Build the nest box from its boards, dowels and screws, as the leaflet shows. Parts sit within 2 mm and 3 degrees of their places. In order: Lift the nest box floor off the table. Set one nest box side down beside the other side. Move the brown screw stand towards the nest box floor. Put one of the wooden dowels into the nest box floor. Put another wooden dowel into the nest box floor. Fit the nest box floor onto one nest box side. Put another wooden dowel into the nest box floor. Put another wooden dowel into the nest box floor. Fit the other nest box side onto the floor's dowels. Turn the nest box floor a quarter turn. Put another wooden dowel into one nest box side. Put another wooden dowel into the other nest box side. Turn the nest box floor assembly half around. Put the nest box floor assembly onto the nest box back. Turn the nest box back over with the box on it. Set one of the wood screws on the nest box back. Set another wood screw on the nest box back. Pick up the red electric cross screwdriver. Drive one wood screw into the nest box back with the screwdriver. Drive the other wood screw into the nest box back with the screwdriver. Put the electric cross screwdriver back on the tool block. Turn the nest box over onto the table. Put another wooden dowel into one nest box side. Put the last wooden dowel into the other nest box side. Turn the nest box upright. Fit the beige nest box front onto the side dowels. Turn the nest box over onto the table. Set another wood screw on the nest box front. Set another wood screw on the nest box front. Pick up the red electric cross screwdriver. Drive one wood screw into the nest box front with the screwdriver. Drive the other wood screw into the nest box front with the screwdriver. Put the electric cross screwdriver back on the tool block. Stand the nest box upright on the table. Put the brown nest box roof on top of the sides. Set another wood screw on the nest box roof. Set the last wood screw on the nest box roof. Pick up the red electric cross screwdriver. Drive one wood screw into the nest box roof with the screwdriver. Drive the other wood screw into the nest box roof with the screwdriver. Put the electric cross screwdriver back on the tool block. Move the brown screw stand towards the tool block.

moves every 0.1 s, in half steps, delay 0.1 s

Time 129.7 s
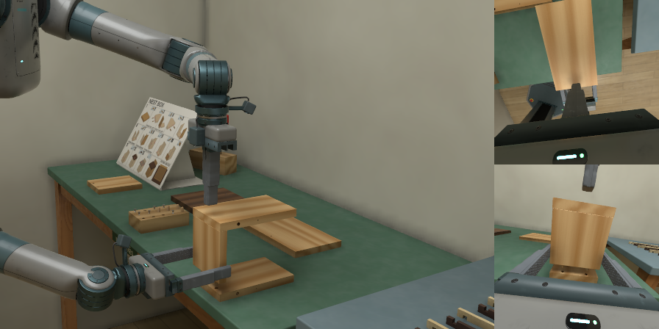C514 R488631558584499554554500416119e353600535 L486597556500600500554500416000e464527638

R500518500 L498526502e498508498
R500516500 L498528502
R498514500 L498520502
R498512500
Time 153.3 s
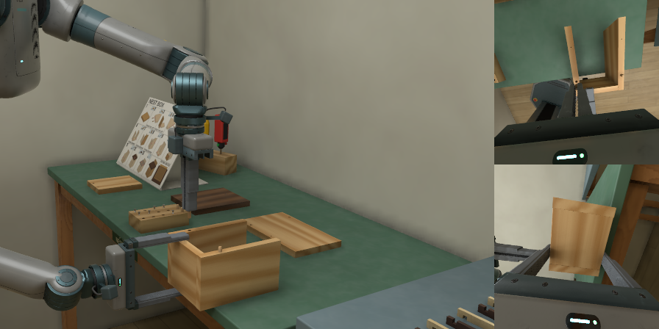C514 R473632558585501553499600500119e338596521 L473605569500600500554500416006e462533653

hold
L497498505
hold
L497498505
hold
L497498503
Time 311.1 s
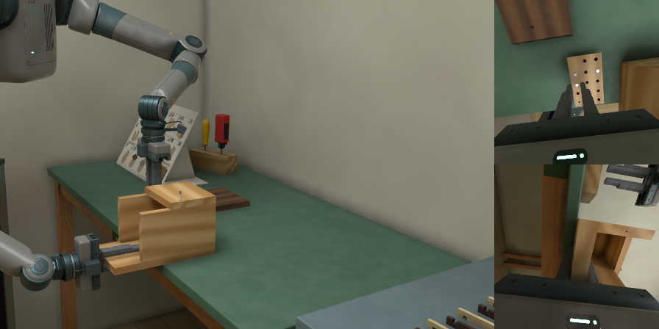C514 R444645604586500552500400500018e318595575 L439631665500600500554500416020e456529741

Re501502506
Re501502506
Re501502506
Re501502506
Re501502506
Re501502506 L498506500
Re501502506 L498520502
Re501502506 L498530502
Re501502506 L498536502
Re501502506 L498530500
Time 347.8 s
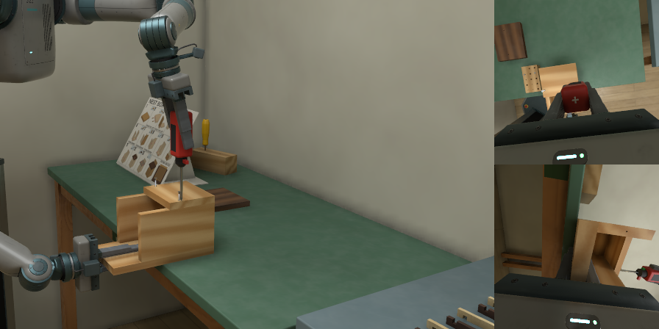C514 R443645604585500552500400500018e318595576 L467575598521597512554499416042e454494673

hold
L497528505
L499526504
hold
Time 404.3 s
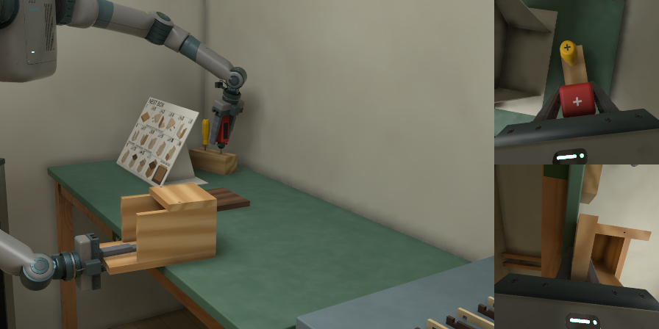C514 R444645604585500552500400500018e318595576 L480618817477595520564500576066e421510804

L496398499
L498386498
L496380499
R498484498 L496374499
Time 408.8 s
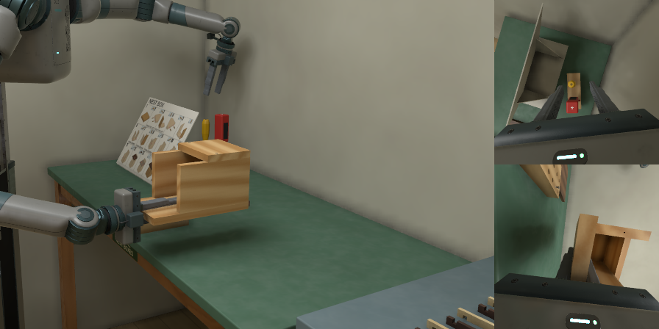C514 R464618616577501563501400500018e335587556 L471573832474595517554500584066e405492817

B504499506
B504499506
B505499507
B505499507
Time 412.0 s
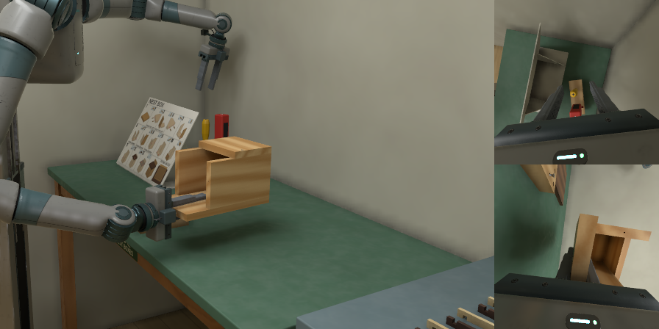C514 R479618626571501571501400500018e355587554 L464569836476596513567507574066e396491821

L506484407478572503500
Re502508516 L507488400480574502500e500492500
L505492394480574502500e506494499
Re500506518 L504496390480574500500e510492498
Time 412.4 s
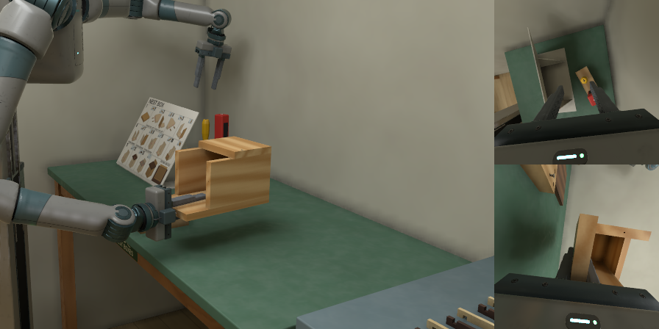C514 R479618626570501571501400500018e356586554 L465567822479597512590514540066e395490821

L504500389480574500500
L504502389482574500500
L505504386484574500500
L505506386484574500500
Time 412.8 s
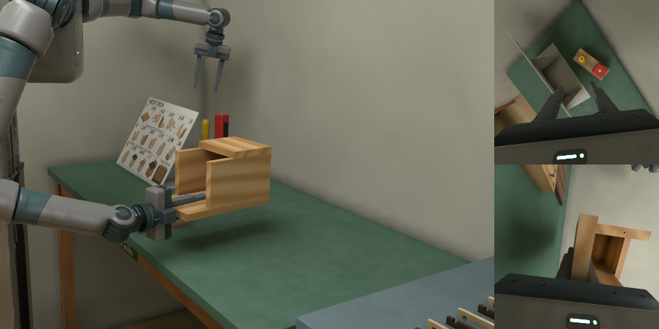C514 R479618626571501571501400500018e355586554 L466567807483598510599517503066e396490821

L505508384484574500500
Re500510516 L505508384484574500500e540500487
L507512384485576499500e548500483
L505514386487576499500e551498481
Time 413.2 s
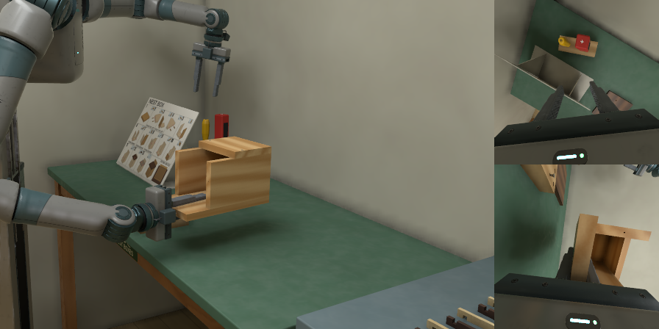C514 R479618626570501571501400500018e355587554 L468569786487599507589515457066e403490819

L507516386487576499500
L505516386487574499500
L506518388487574497500
L504520390489576496500
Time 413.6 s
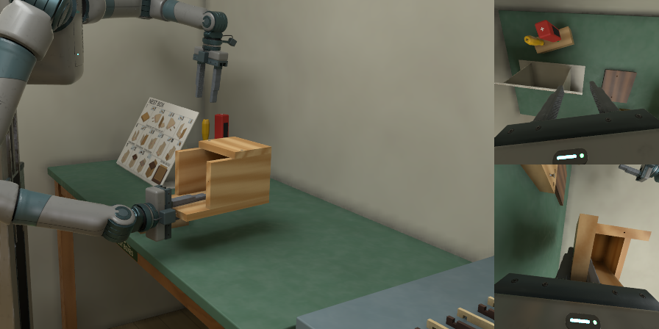C514 R479618626571501571501400500018e355587553 L470572770490599506567511426066e409490816

L505524392489576496500
R498492500 L505524394491576496500
L504528399491576496500e562512466
L504532405492576493500e560512466
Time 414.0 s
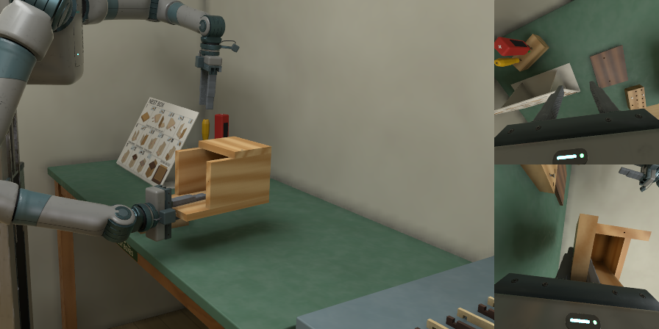C514 R479618626570501571501400500018e355587554 L471576751494600503525505403066e421493810

L504536415492574493500
L502540426494572493500
L502538444495562495500
L500534463497552495500
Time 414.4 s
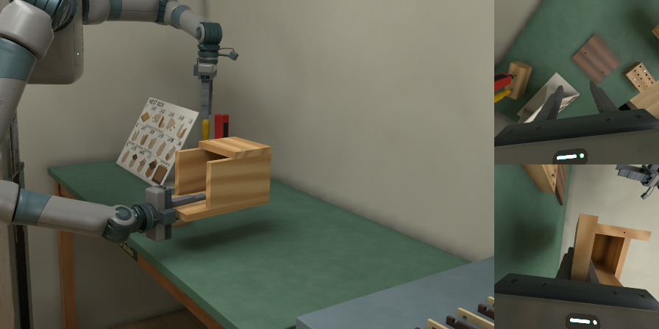C514 R479618626571501571501400500018e355587554 L472582737498600501484501401066e429496805

L500524482497532497500
L498512492
hold
L498498498500502500500
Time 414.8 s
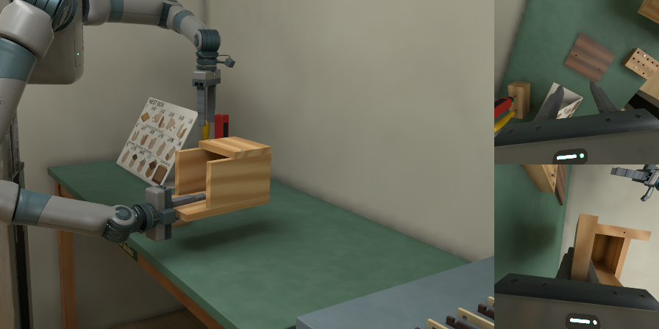C514 R479618626571501571501400500018e355587554 L473586734500600500466500406066e430498804

hold
L498498500
hold
R509492504498498490500 L496498501
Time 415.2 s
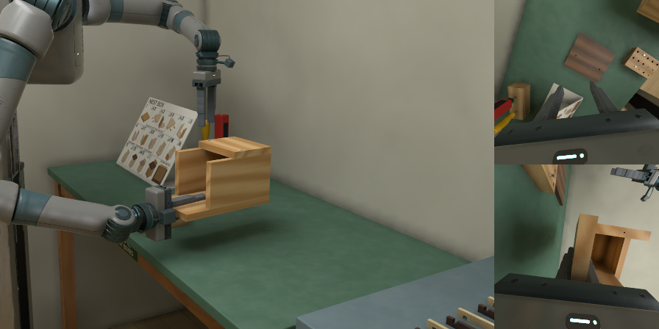C514 R479618626571501571501400500018e355587554 L473586734500600500465500406066e430498804

R529496512488494482500
R559496518475490471500
R592494518465488461500
R617486511455488455500
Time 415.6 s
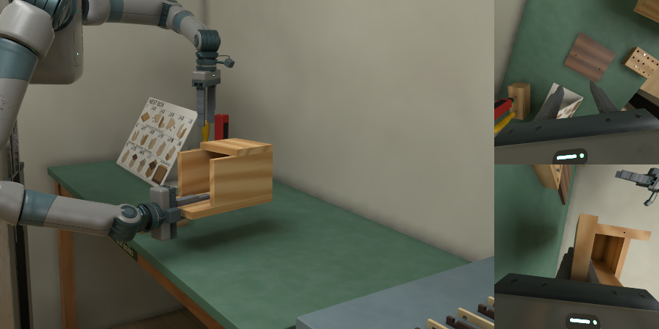C514 R484619628568503574493401511018e365589552 L472586734500600500466500406066e430498804

R636474496450488450500
R642460483450490450500
R643446470452492449500
R640434459454494451500
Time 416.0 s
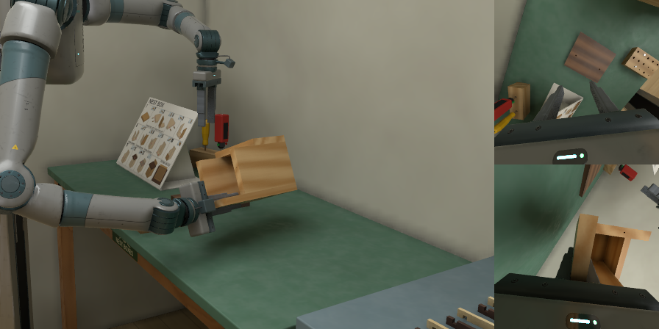C514 R506616628563511577468414539018e388587545 L473586734500600500466500406066e430498804

R635424452455496453500
R630412447455496455500
R625404444457498454500
R618394441457496454500
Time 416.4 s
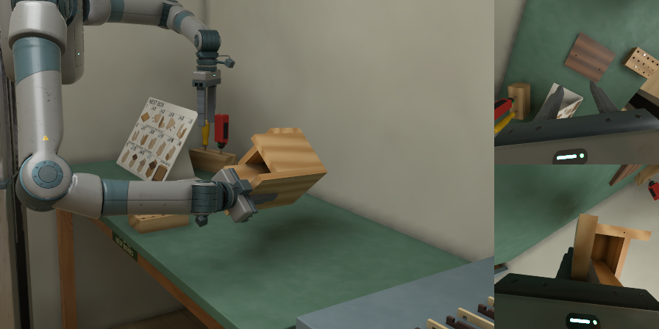C514 R527607620564519575447440560018e408578537 L473586734500600500466500406066e430498804

R612386440457496454500e605420454
R604378440455496455500e598410452
R595374440453494455500e589412458
R586370442449492456500e576426475
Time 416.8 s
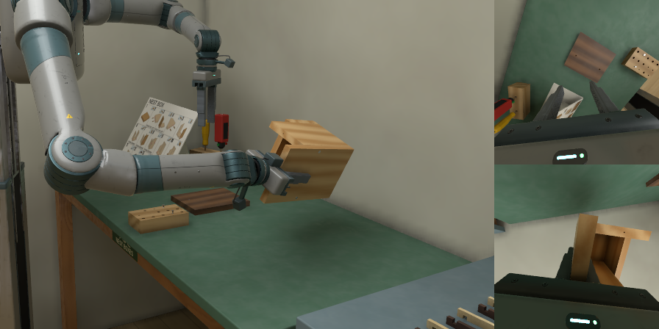C514 R546591611567525570435474571018e425562527 L473586734500600500466500406066e430498804

R575366451449490454500e568434483
R563370461447486454500e563440490
R550378475447482454500e558446495
R538390487445478457500e558450502
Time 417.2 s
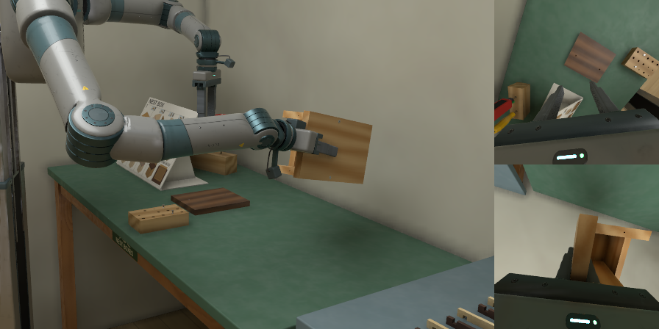C514 R558572602568533565428515568018e435549522 L473586733500600500466500406066e430498804

R527404500446476459500e555454506
R516422515446470461500e554460513
R505440530445466463500e558464520
R497456542446462467500e555470525
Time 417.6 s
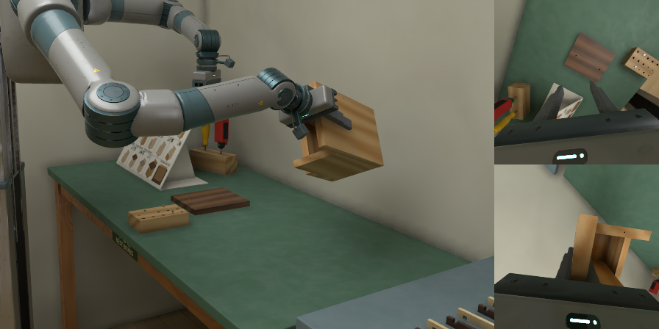C514 R563559602566542562426552543018e444540523 L473586733500600500466500406066e430498804

R489470554448460469500
R481484564450456470500
R475498571451452472500
R467510575450450476500
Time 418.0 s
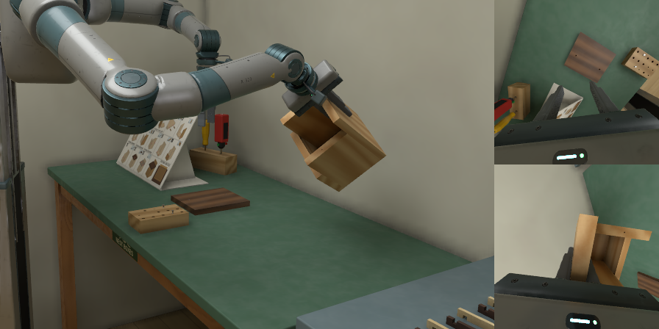C514 R563556610559553561431572505018e451536527 L473586734500600500466500406066e430498804

R460520579450448478500
R453528582453444480500
R448536581454442479500
R442542578457440481500
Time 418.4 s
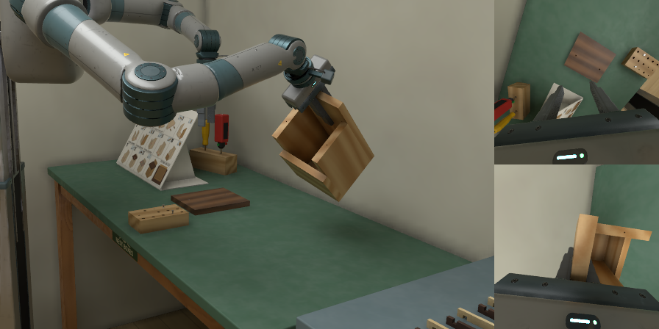C514 R558560621550564558442575467018e457534531 L473586734500600500466500406066e430498804

R437546575457440483500
R432548572458438485500
R430552571458436487500
R427554567458434487500
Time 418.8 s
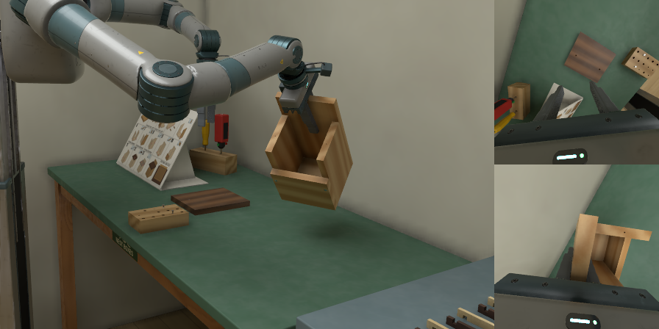C514 R548570635535577554471564429018e465534540 L473586734500600500466500406066e430498804

R421556560460434486500
R418554553462432488500e539494555
R414554546462432488500e536492553
R413554542462430488500e537492555
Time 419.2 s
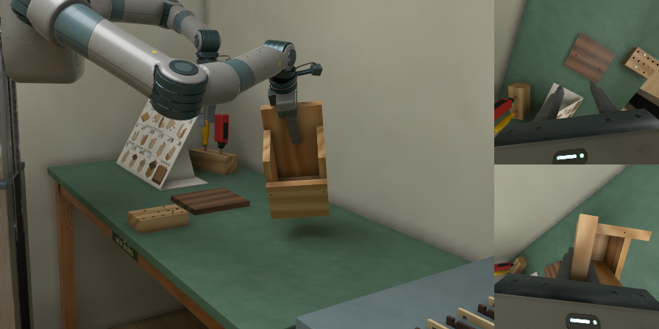C514 R535580645522586545505545411018e470533548 L473586734500600500466500406066e430498805

R410554536464430487500
R410552528467428489500
R410550518467428491500
R412546509467428491500
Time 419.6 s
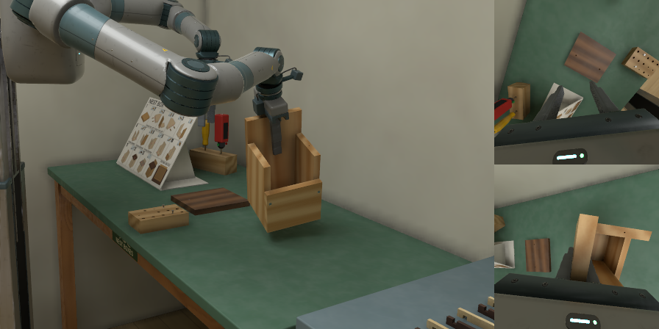C514 R522590651511593534544526414018e473534554 L472586734500600500466500406066e430498805

R415544503467428491500
R421540495469426490500
R427536485472426492500
R438532479474436493500
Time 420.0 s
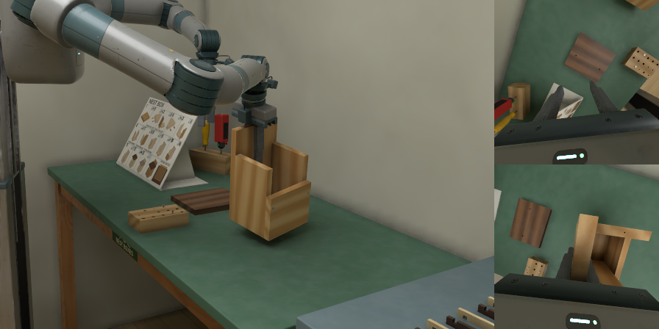C514 R510598652505597522573512432018e475534558 L472586734500600500466500406066e430498805

R453530480480450494500
R468532485485468495500e510500525
R482536492
R490532494495492495500
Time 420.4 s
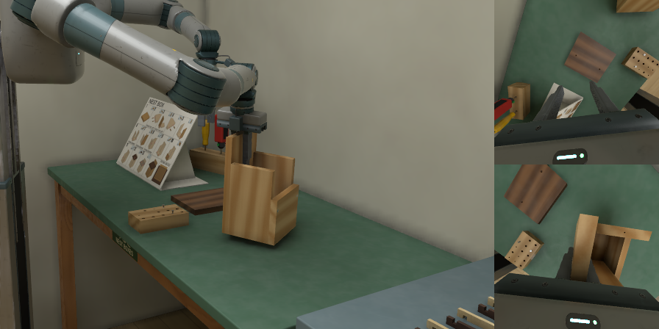C514 R501606649501599511591504459018e476534560 L472586734500600500466500406066e430498805

R497518497
hold
hold
hold
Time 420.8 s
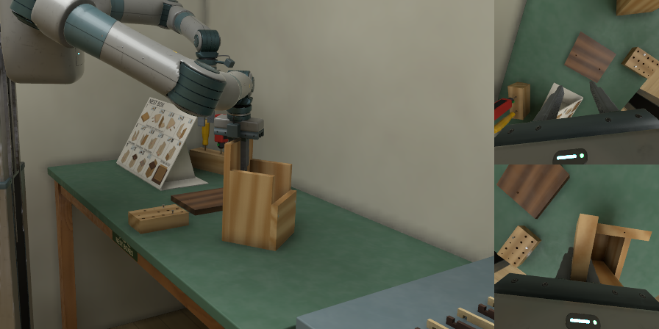C514 R500609649503600508592501461018e476535561 L472586734500600500466500406066e430498805

R498504498498500502532 L500490490500486500500
R500498498 L502486481500470500500
R498474498 L506508464500450500500
R498442498 L510542451500438500489
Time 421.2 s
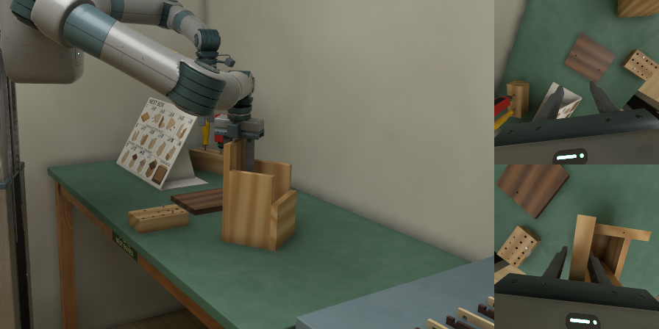C514 R501609649502600507592501461050e477535562 L473585732500600500474500403066e432498803

R498410500 L511584438500430500500e554558449
R500392500500500500510 L514612433500428498487
R500380500 L512632434500428498500
R500376500500500500510 L511642438500430498489
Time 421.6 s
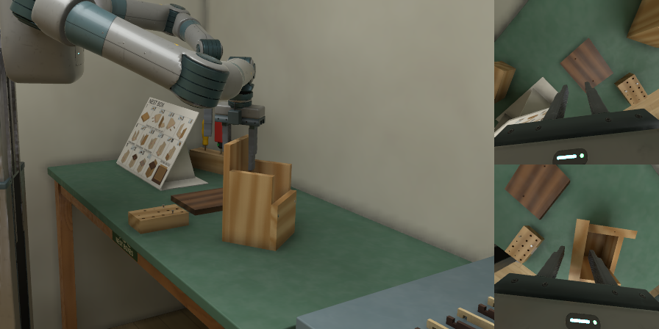C514 R501596649502600508592501461060e479527561 L475598723500600500512500401042e440509795

R498382500 L509642447500438498500e529606438
R498398500 L507634457500446498489e518598445
R498432498 L504614470500460498500e509580457
R498464498 L500588484500472498500e502560471
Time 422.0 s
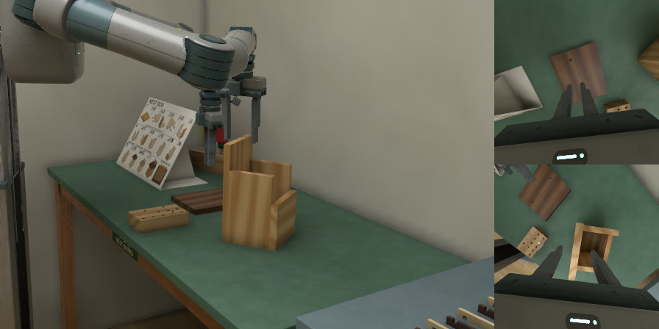C514 R501578649502600508592501461070e482519561 L477621715500600500545501411020e444525786

L498554492
L497526497
hold
hold
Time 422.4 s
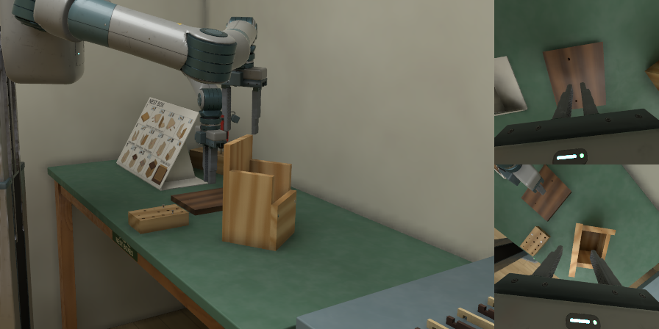C514 R501575649502600507592501461070e482518561 L477630713500600500553500415020e444530784

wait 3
L498500502
R498500498
hold
hold
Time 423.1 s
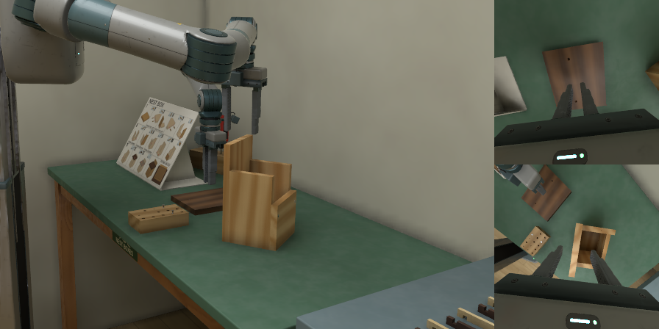C514 R501575649502600507592501461070e482518561 L477631713500600500553500415020e444530784

hold
L500522498500498500500
L502544498
L501560496
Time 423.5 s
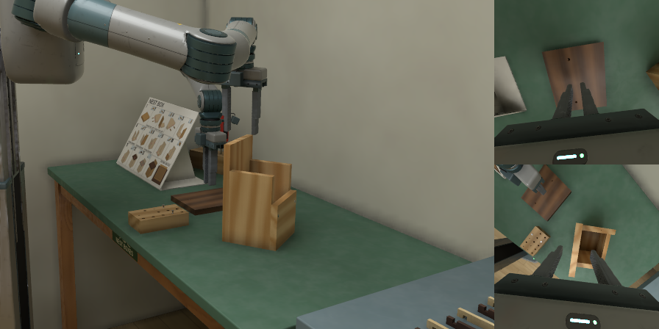C514 R501575649502600507592501461070e482518561 L477634713500600500553500416020e443531783

L503558497
L502550498
R498498498 L500540498
L498526498
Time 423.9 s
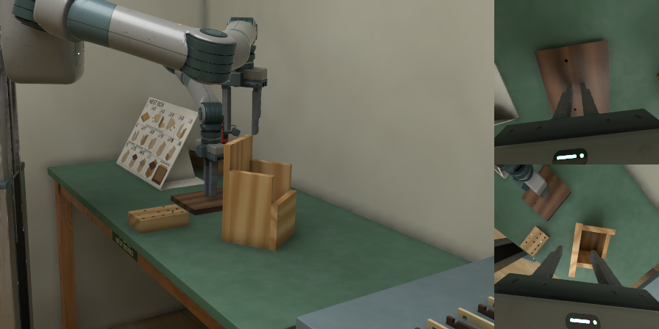C514 R501575649502600507592501461070e482518561 L478643713500600500554500416020e443537780

hold
hold
L498508500
hold
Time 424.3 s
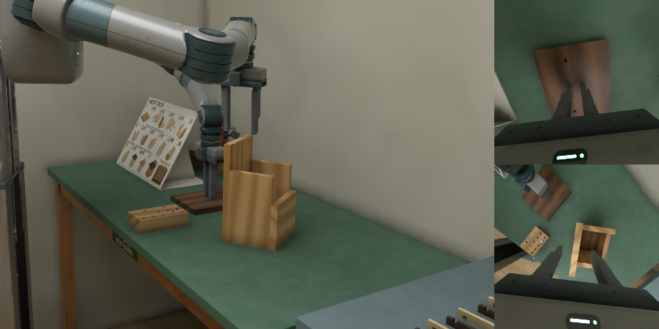C514 R501575648502600507592501461070e482518561 L478643713500600500554500416020e443537780

hold
L470508505e492502508
L441508511e479502523
L411508516e467506534
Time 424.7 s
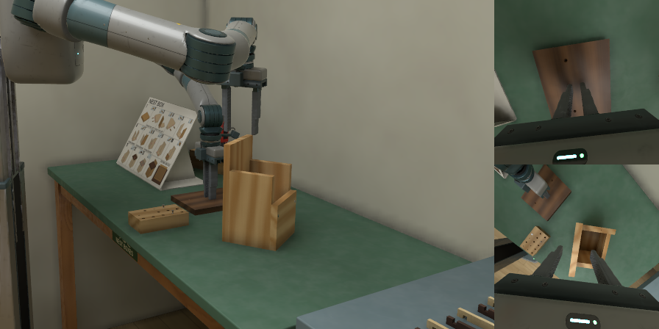C514 R501575648502600508592501461070e482518561 L475643713500600500554500416020e442537781

L400508520e459510538
L398508519
L394508519
L398508519
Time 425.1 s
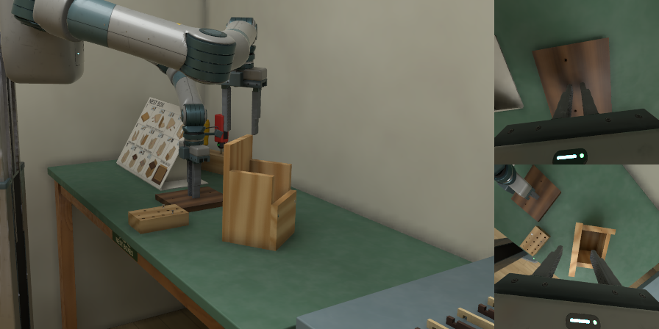C514 R501575648502600508592501461070e482518561 L462643715501600500554500416020e437538786

L403508517
L429508514
L457508508
hold
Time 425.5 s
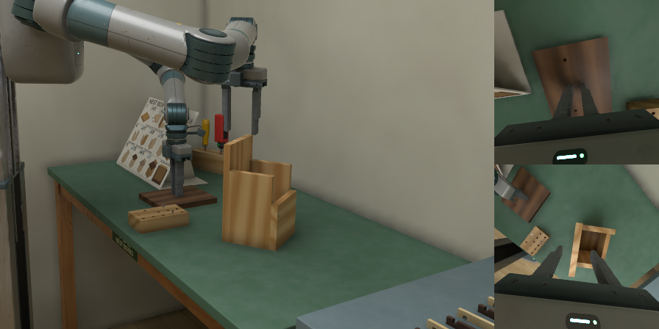C514 R501575648502600508592501461070e482518561 L449643718501600500554500416020e429540792

hold
hold
R480490513498506500500 L488480503e504484507
R459484528498514500500 L488452503498500502500e507468513
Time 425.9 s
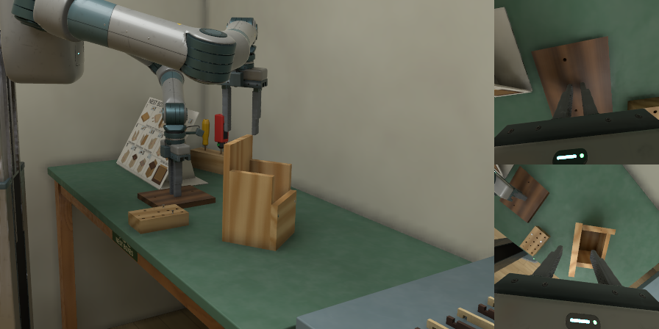C514 R501575648502600507592501461070e482518561 L449643718501600500554500416020e429540792

R427496549498520502500 L497428503498506500500
R402518565497522503505e515526566 L500422502500516500500
R385544575497524503500e512544581 L505434503500538500500
R378558580497524503505e508556590 L510450506500558500504
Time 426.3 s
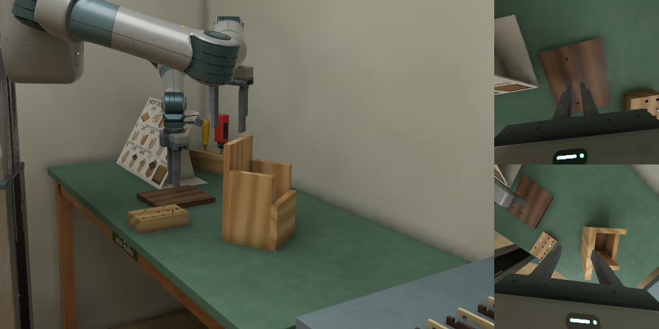C514 R490576656502600506587502451075e484520567 L448633718500600500549499413020e430534795

R378568580498522502500e501564596 L514466509500572502500
R377574581498522502503 L517474511500578500510
R378578578498520502500 L521480512500580500500
R380580578498520502503 L521484514500582500508
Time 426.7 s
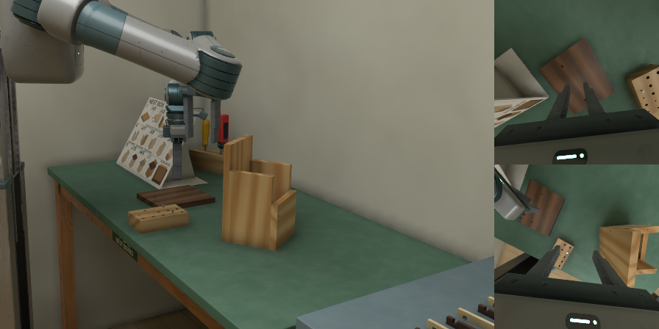C514 R468589671501600504579501439082e484532586 L451627720500600499507499400034e434525796

R382584577498520502500 L524486515500582500500e525452494
R383586575498520502503 L526490517502582500507
R385590575498520502500 L526490517502582500500
R387592572498520502500 L526492517502580500506
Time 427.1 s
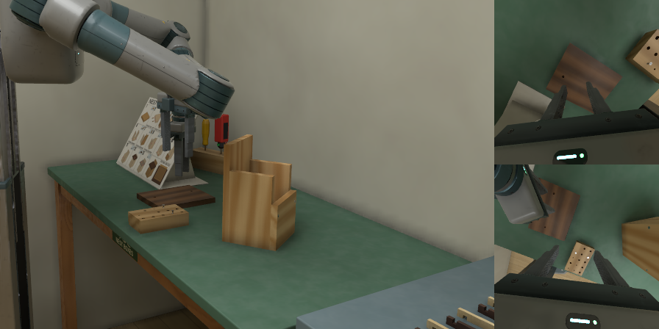C514 R450603684500600502572501430088e478546604 L455626723500600500462500408049e437517795

R389596572498520500500 L526492515500580500500
R392600569498520500505 L526494517500580500506e520462489
R399602563498520500500 L528496516500582500500e511474495
R412604554498520500500 L528498516500582500506e504486499
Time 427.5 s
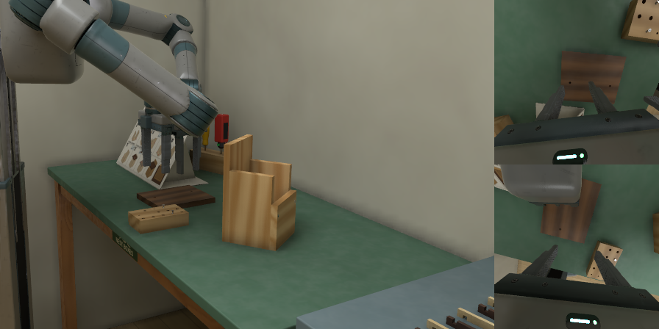C514 R433619695500600500563500423093e467560618 L460625726500600500425500433061e440511795

R435596539500516500500 L528498516500582500500e504486499
R460582523500512500500 L528500516500582500506e502492500
R479552509 L528502516500582498500e502492500
R492526502 L528502516500582498506e495504503
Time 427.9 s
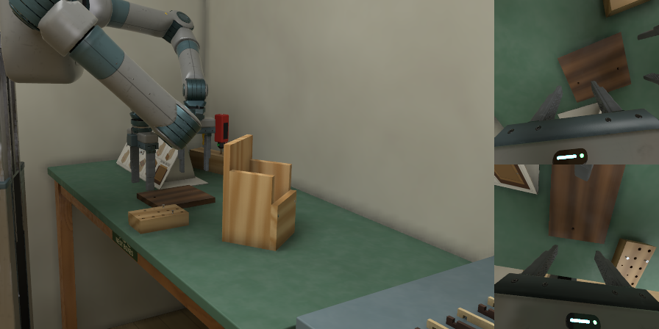C514 R424633701499600499557499418093e458568624 L464625729499600499404499473073e440510795

L528504516500580498500e497502503
L526504515500580500506
L524506515502582500500e505502495
L524508515502582500506e502506498
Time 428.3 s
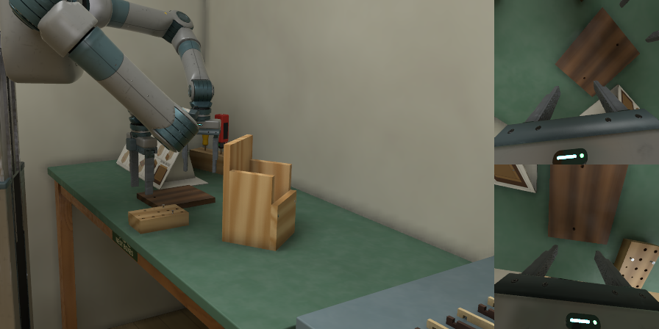C514 R424634701499600499557500418093e458569624 L468626732500600499401500512085e440510795

L524512515502582498500
L521514514500580498504
L519518512500580500500e507506492
L516522509500578500500e503518493
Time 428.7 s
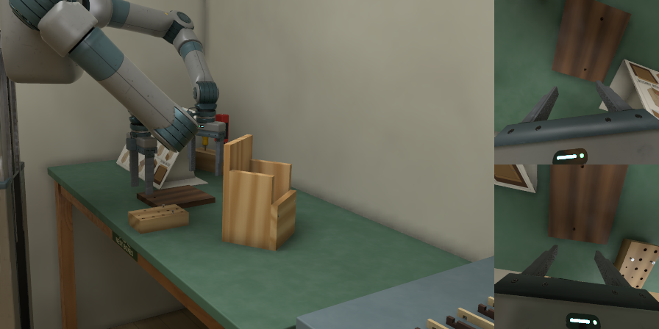C514 R424634701499600499557500418093e458569623 L473629734500600500420500560095e441510794

L511530506500566500500e501526494
L507534503500548500500
L502526502500528498500
L500514500
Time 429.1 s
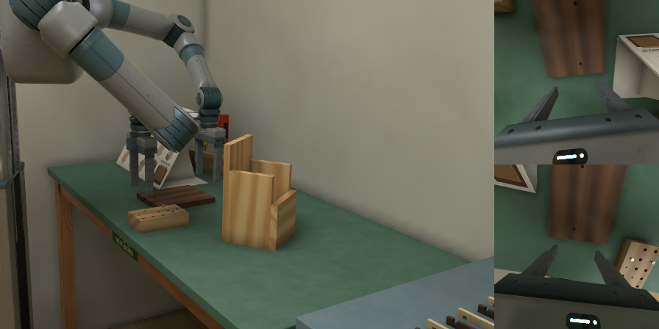C514 R424634701499600499557500418093e458569623 L475634735499600500442500581095e441514793

hold
hold
hold
hold
hold
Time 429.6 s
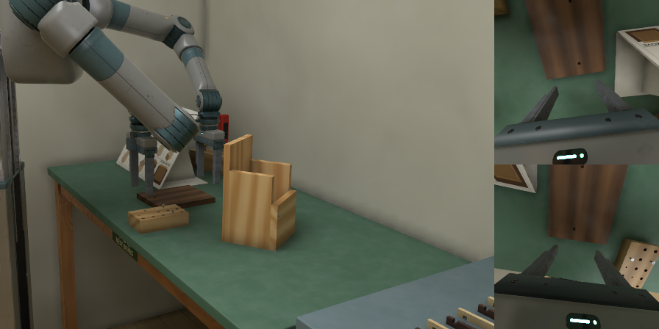C514 R424634701499600499557500418093e458569623 L475635736500600499443501582095e441514793

L499498496
R499500496
hold
L497498497
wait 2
R500518498 L495518497
R500538500502500500500 L493538495502498502500
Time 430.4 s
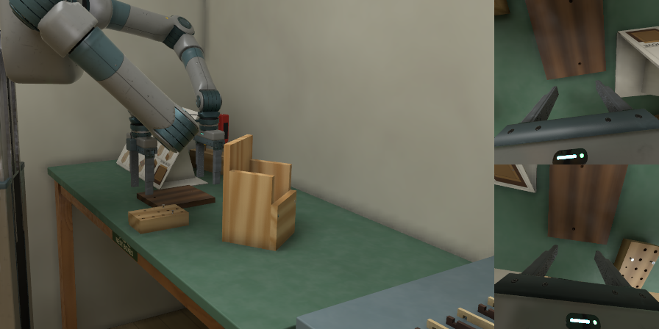C514 R424635701499600499557500418093e458569623 L475635735500600500443501582095e441515793

R500552500 L491552496
R502552500 L493552497
R502546500 L493546497
R504538499e493504497 L493536495
